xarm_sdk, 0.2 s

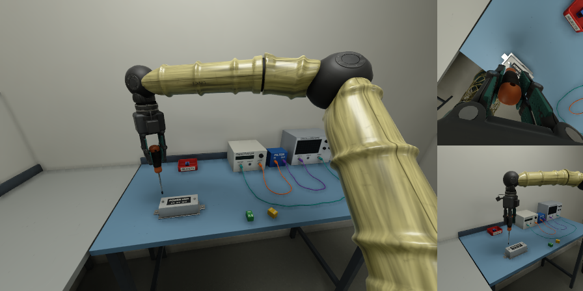R 646 106 246, 0 0 -100, 40 -91 0, 31. Base. Camera 142 -18 483, 91 -17 -39, -18 -98 0
arm.set_servo_cartesian([646.4, 105.9, 246.0, 180.0, 0.0, 23.8])
arm.set_gripper_position(234)
base.move(0.0, 0.0, 0.0)

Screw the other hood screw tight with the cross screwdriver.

arm.set_servo_cartesian([646.7, 106.7, 248.8, 180.0, 0.0, 47.8])
arm.set_gripper_position(165)
